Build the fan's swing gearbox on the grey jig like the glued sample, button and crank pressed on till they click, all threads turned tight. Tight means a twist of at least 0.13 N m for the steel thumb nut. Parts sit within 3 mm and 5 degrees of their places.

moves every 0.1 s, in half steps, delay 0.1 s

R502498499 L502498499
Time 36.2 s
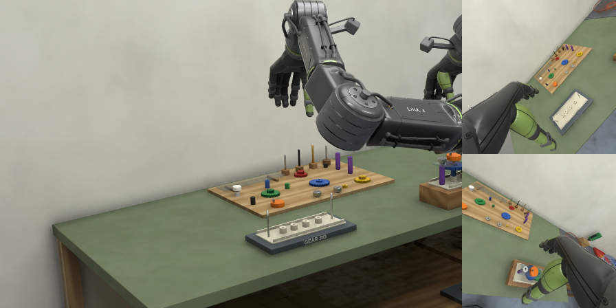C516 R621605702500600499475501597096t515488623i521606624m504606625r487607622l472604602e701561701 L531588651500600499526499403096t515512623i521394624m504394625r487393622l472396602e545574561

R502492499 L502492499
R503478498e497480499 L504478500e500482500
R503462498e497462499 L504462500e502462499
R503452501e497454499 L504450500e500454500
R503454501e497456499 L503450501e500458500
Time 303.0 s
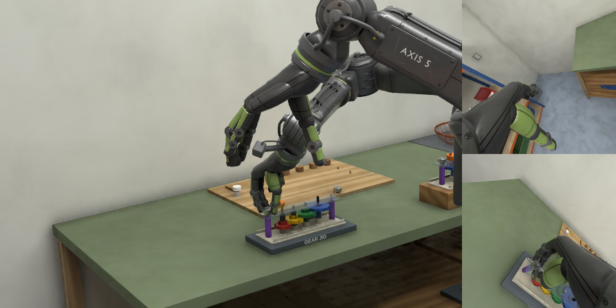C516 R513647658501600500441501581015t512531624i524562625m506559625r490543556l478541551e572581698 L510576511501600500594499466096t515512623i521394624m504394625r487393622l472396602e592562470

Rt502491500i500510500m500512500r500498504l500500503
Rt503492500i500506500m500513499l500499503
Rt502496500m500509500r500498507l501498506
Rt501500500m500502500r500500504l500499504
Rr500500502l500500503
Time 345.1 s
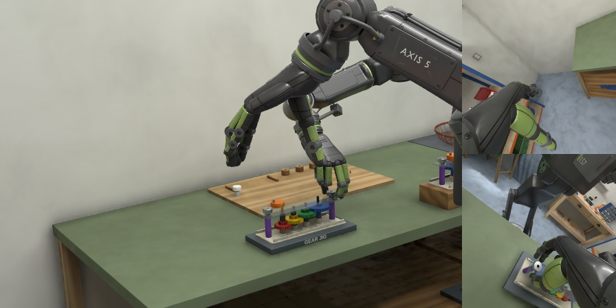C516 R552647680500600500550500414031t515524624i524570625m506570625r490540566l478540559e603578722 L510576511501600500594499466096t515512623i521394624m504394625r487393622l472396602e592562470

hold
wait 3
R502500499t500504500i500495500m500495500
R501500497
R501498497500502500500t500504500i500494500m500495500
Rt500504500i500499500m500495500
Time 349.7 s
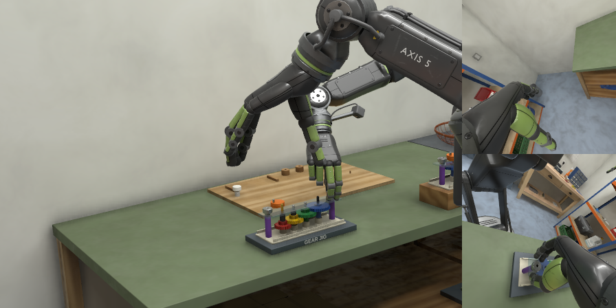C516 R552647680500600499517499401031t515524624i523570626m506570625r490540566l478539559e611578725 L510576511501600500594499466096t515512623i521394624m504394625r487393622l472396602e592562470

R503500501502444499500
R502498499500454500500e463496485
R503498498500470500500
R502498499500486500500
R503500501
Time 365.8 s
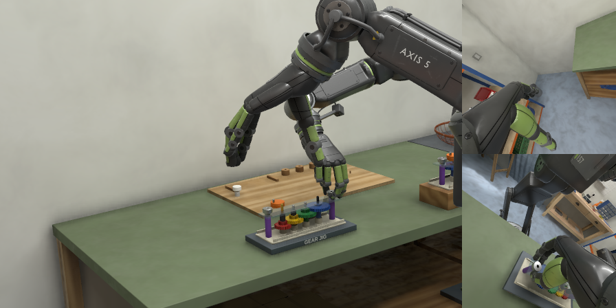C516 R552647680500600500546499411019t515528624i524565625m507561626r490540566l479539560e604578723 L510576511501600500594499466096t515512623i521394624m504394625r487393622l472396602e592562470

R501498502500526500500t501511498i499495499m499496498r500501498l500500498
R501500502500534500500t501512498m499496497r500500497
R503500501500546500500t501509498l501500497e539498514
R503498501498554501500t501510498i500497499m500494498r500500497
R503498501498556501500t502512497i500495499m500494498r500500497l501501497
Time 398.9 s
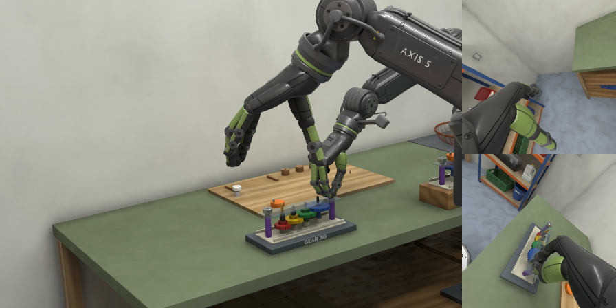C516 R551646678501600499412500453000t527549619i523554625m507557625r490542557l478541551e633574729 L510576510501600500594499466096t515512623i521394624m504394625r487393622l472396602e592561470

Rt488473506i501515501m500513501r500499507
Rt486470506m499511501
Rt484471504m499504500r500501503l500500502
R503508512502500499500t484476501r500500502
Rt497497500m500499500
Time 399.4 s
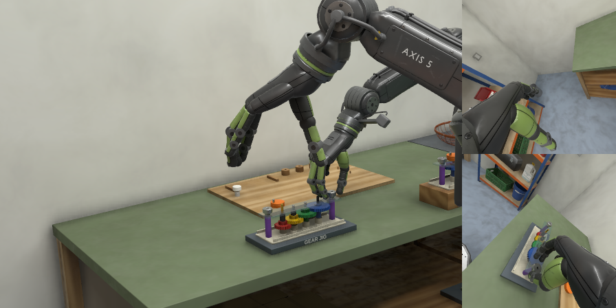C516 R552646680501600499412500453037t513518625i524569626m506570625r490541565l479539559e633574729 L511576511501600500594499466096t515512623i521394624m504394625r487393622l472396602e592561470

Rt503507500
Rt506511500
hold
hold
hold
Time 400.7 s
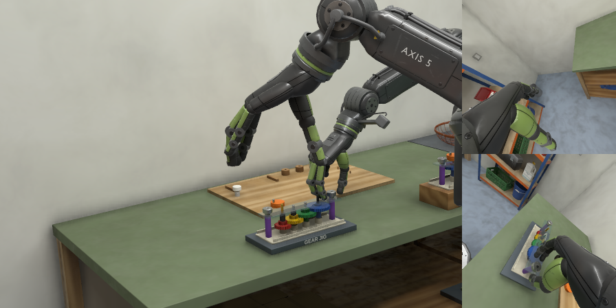C516 R552646680501600500412501453035t515522624i524572626m506573625r490540566l479539559e633574729 L511576511501600500594499466096t515512623i521394624m504394625r487393622l472396602e592561470

R503466501
R498444501500502500500
R494426506500504500500
R475432520500512500500e496474498
R446456542500524500500
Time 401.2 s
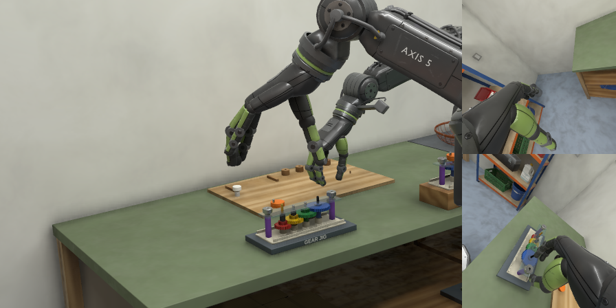C516 R549632682501600500410501457035t515522624i524572626m506573625r490540566l479539559e635570729 L511576510501600500594499466096t515512623i521394624m504394625r487393622l472396602e592561470

R424480560500532500500
R419494567500536500500
R421498571500538500500
R425496573500538500500e450484491
R427498577501536502500e449486489
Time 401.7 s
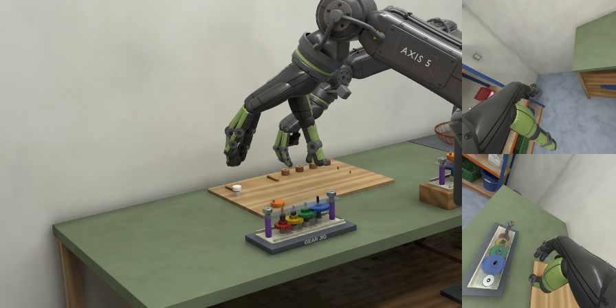C516 R530630697502600499401502485035t515522624i524572626m506573625r490540566l479539559e622566727 L510576511501600500594499466096t515512623i521394624m504394625r487393622l472396602e592561470

R429498580501536502500e448490487
R432500581501536502500
R434500584501538502500
R440508586501536502500
R441516585501536502500
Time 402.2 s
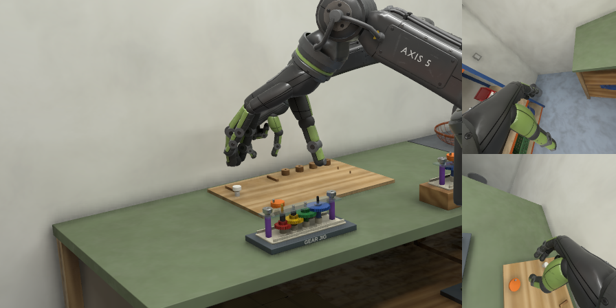C516 R511630719501600499402502519035t515522624i524572626m506573625r490540566l479539559e607566723 L510576511501600500594499466096t515512623i521394624m504394625r487393622l472396602e592561470

R446532584501534502500e435520474
R453548580501530502500e433528470
R463560567503526501500
R473570549503518501500
R487566529501510502500
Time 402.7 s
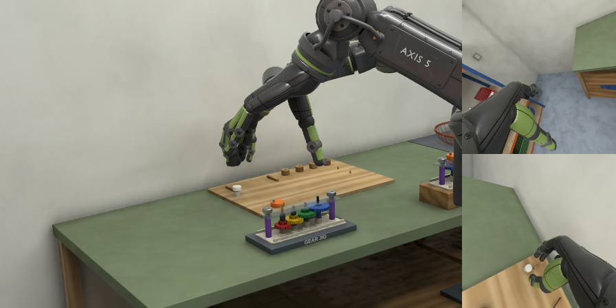C516 R498642739501600499411502545036t515522624i524572626m506573625r490540566l479539560e591575715 L510576511501600500594499466096t515512623i521394624m504394625r487393622l472396602e592562470

R497552514501504502500
R500532504
R503514501
hold
hold
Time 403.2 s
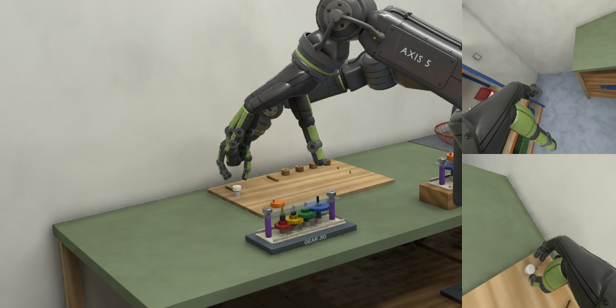C516 R497652742501600499412501547036t515522624i524572626m506573625r490540566l479539560e588580714 L510576511501600500594499466096t515512623i521394624m504394625r487393622l472396602e592562470

hold
R503508501
R503518501
R504526500
R503526501
R503522501
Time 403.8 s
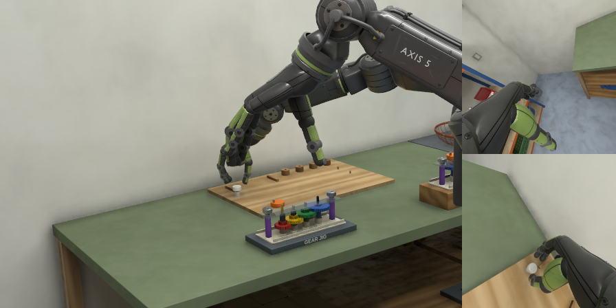C516 R497657742501600499412501547036t515522624i524572626m506573625r490540566l479539560e588583713 L510576511501600500594499466096t515512623i521394624m504394625r487393622l472396602e592562470

R503514501
R503506501
hold
hold
Rt500505500i500494500m500495500
hold
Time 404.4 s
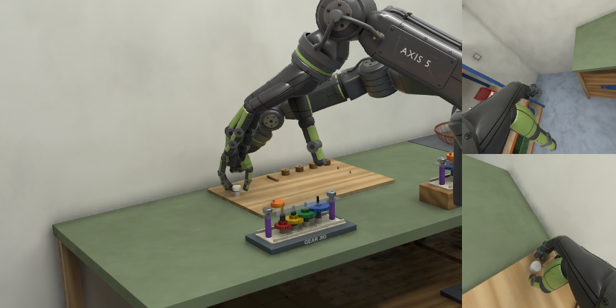C516 R497659742501600499412501547035t515522624i524572626m506573625r490540566l479539560e587585713 L510576511501600500594499466096t515512623i521394624m504394625r487393622l472396602e592562470

Rt500505500i500493500m500495500
Rt500504500i500493500m500495500
Rt500504500i500493500m500495500
Rt500504500i500493500m500495500
Rt500504500i500493499m500495500
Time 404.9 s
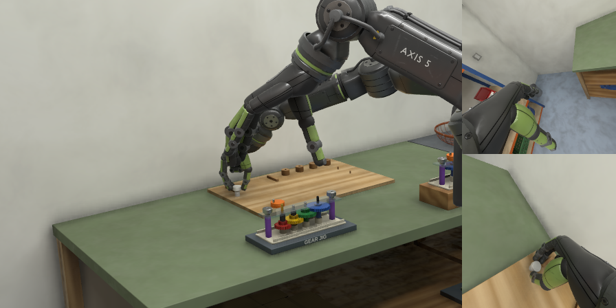C516 R497659742501600499412501547019t515528624i524562626m506564625r490540566l479539560e587585713 L510576511501600500594499466096t515512623i521394624m504394625r487393622l472396602e592562470

Rt500499500i499498499m500495500
Rm500494500
Rt501506499i499496499m500499499
Rt501514497i499493499m500498498r500500498l500500498
Rt501517496i499492498m500497498r500500497
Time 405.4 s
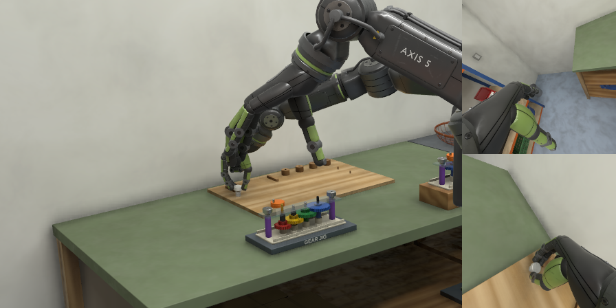C516 R497659742501600500412501547017t515527625i524559626m506560626r490540566l479539559e587584713 L510576511501600500594499466096t515512623i521394624m504394625r487393622l472396602e592562470

R502496499t501515496m500495497l501500497
R502484499i498491497m500494497r500500497
R503466498r500500497l501501498
R506444494l500500498e512460512
R510428485r500500497l500500498e516446511
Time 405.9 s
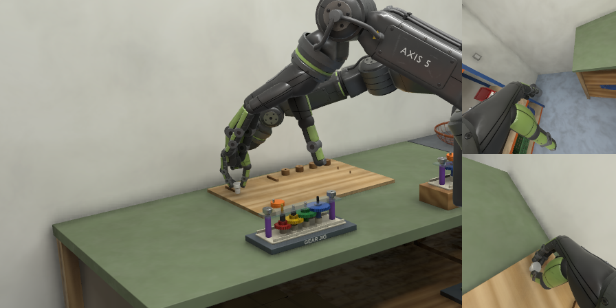C516 R497655741501600499412501547015t514530625i524559626m507561625r490540561l479540556e589580714 L510576511501600500594499466096t515512623i521394624m504394625r487393622l472396602e592561470

R514414466
R520416448t502514496r500501497l500501498
R523420434l500501498
R528434422t503516495i498490496m499493497r500501498l500501498
R529448412500498500500t503518494i498489496m499492497r500501498l500501498
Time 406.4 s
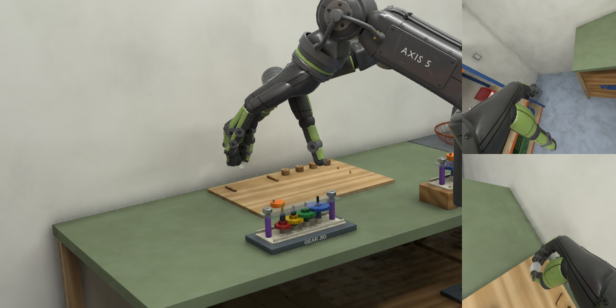C516 R501634729500600500412500547015t514530624i524559626m507561625r490541558l479541553e597564718 L511576511501600500594499466096t515512623i521394624m504394625r487393622l472396602e592562470

R530460407t503519494e519460500
R532472401499498498500r499501499e511462496
R532480401r499501499
R532490399499498498500
R532496399
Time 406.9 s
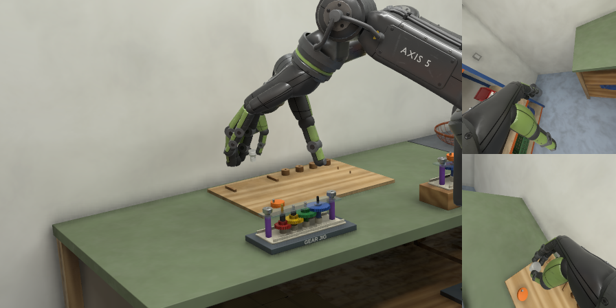C516 R509626703500600500411500546014t514530624i524559626m506560625r490542556l478542551e600556717 L510576510501600500594499466096t515512623i521394624m504394625r487393622l472396602e592561470

R534500398e483482484
R535500399497498499500e478480478
R533500400e471482475
R533502403500498500500e466482471
R531512411500498500500
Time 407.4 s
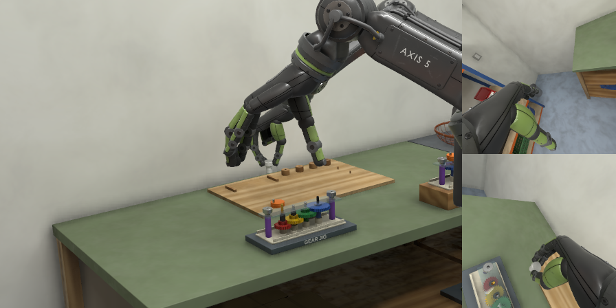C516 R518626672501600500411501545014t514530624i524559626m506560625r490542556l478542551e593551711 L510576510501600500594499466096t515512623i521394624m504394625r487393622l472396602e592561470

R525524429
R515534458
R508532486
R504520500
hold
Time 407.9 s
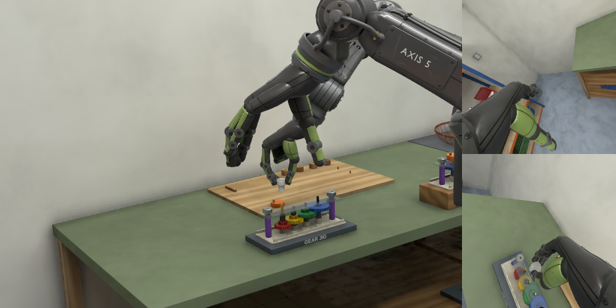C516 R521633662501600500410501545014t514530624i524559626m506560625r490542556l478542551e587554707 L510576510501600500594499466096t515512623i521394624m504394625r487393622l472396602e592562470

hold
hold
R501508502
R499518503
R500524504
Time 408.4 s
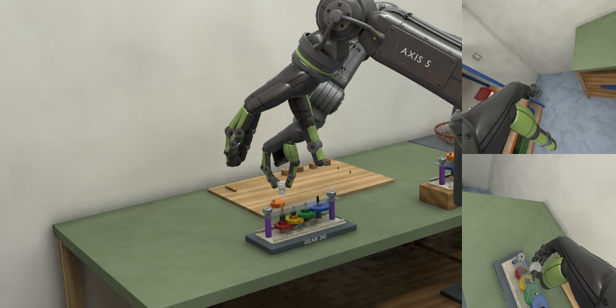C516 R521635662501600499410501545014t514530624i524559626m506560625r490542556l478542551e586555707 L510576510501600500594499466096t515512623i521394624m504394625r487393622l472396602e592562470

R502524503
R503520501
R503512501
hold
R503500501
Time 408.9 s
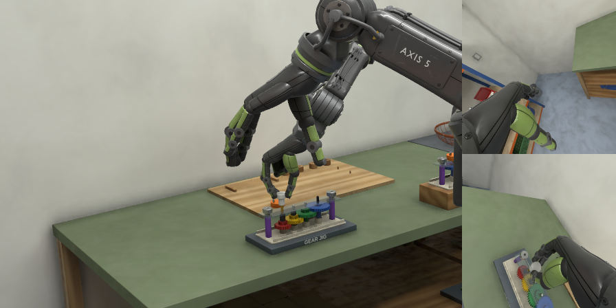C516 R521640662501600499410501544014t514530624i524559626m506560625r490542556l478542551e585558708 L510576510501600500594499466096t515512623i521394624m504394625r487393622l472396602e592562470

hold
hold
R503504501
R503508501e495500496
hold
hold
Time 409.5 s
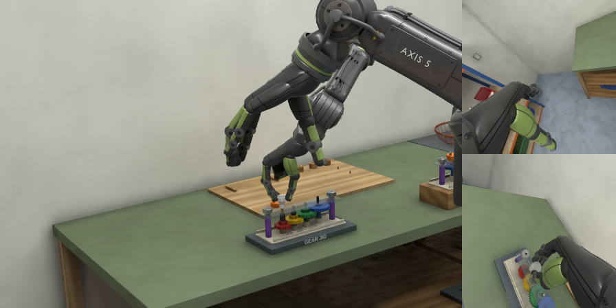C516 R521641662501600499410501544014t514530624i524559626m506560625r490542556l478542551e584558707 L510576510501600500594499466096t515512623i521394624m504394625r487393622l472396602e592561470

hold
Rt502515496i498491497m500494498r500501500
Rt501506499i499497499m500498499
Rt500499500i500501500m500501500r500499500
Rt500497500i500503500m500503500r500499500
Rt500495500i500505500m500505500
Rt501485500i500519499m500516500r500498502l500499503
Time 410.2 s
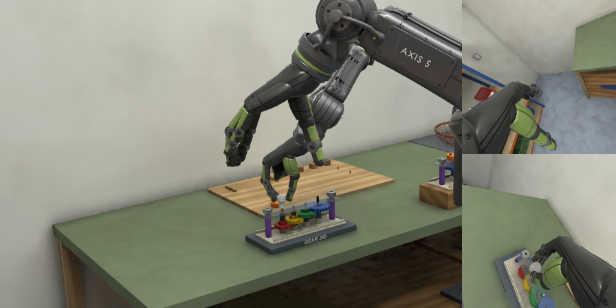C516 R521641662501600499410501545019t514527625i524561626m506563625r490542556l478542551e584558707 L510576510501600500594499466096t515512623i521394624m504394625r487393622l472396602e592562470

Ri499519499m500516500r500499506
Rt501491500i499513500m500512500r500499505l501498506
Ri499504500
Rr500501504l500500503
Rl500500502
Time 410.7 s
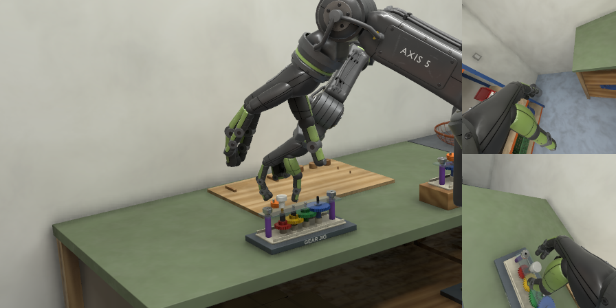C516 R521641662501600499410501545049t515514625i523579626m506579625r490540562l479539557e584558707 L510576510501600500594499466096t515512623i521394624m504394625r487393622l472396602e592562470

Rl500500502
Rr500500502
hold
R503496501r500499501
R503478501
R502458503
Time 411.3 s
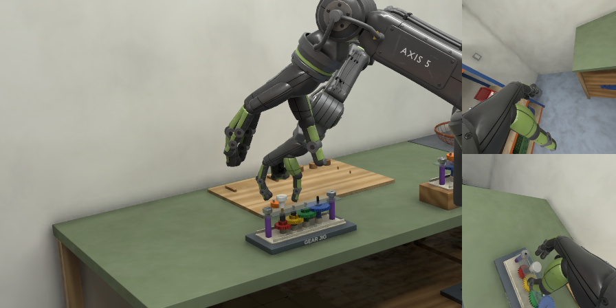C516 R521638662501600499410501545049t515514625i523579626m506579625r490540566l478539559e585557707 L510576510501600500594499466096t515512623i521394624m504394625r487393622l472396602e592562470

R504442519500506500500
R504438537500514500500e530468510
R505454562500524500500e532476514
R505480581500534500500e529492517
R505494593500538500500e529500520
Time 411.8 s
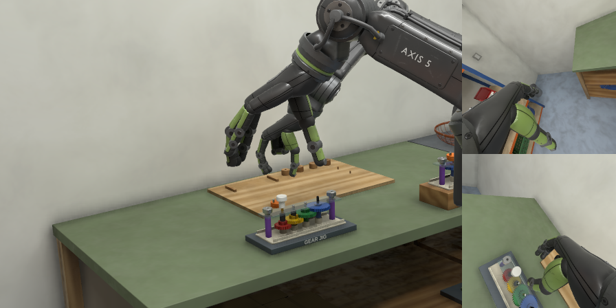C516 R521628674501600499419501559049t515514625i523579626m506579625r490540566l478539559e593551711 L511576510501600500594499466096t515512623i521394624m504394625r487393622l472396602e592561470

R503498594500538500500
R503502594500538500500
R504508591500538500500
R504520591500538500500
R505536590500536500500e506542517
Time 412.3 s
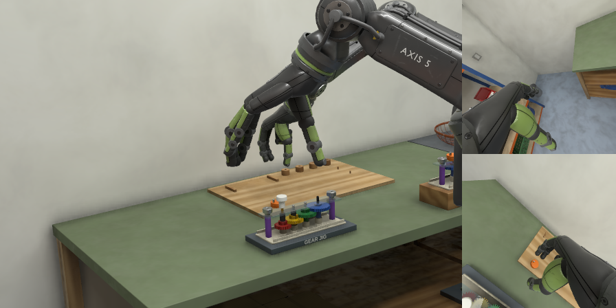C516 R522630699501600499445501584049t515514625i523579626m506579625r490540566l478539559e598555716 L510576510501600500594499466096t515512623i521394624m504394625r487393622l472396602e592561470

R504558584501532502500e499548514
R504574572501530502500
R503582552500522500500
R502580531500512500500e485556502
R502564515501506502500e489550502
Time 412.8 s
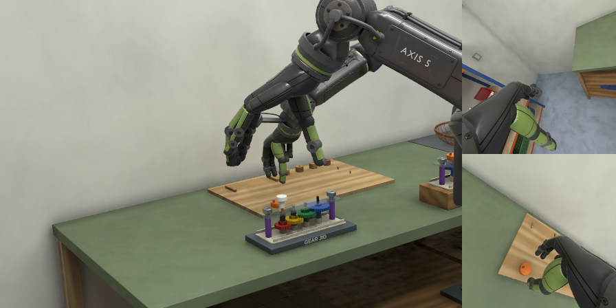C516 R522650716501600499466502594049t515514625i523579626m506579625r490540566l478539559e596569718 L510576511501600500594499466096t515512623i521394624m504394625r487393622l472396602e592561470

R503546505
R501522502
hold
hold
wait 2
R503510501
